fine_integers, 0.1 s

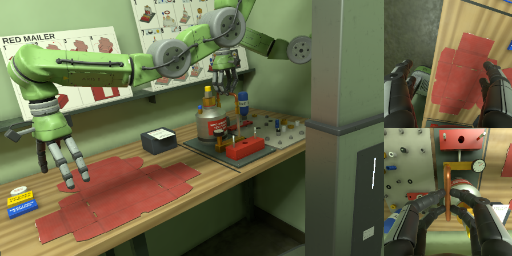R 376 127 217, 0 0 -100, -19 98 0, 5, tips 18 -11 145, 18 10 146, -18 10 146, -18 -11 146. L 73 764 179, 0 0 -100, 92 40 0, 126, tips 18 74 147, 18 -74 147, -18 -74 147, -18 74 147. Base. Camera -633 701 458, 88 -35 -31, -41 -91 -12
37618,12713,21653,3039,-31245,-13,516,1850,-1093,14548,1842,1023,14575,-1842,1001,14596,-1842,-1126,14592,7323,76356,17930,17256,26250,-25,12610,1843,7400,14657,1842,-7408,14653,-1842,-7407,14654,-1842,7408,14654,0,0,0

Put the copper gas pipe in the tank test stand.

37596,12730,21072,3047,-31244,-15,0,1850,882,13492,1842,-1943,12805,-1842,-1958,12833,-1842,1912,12822,7322,76353,17929,17251,26241,-17,12610,1843,7402,14656,1842,-7410,14652,-1842,-7410,14652,-1842,7410,14652,5,-2,0
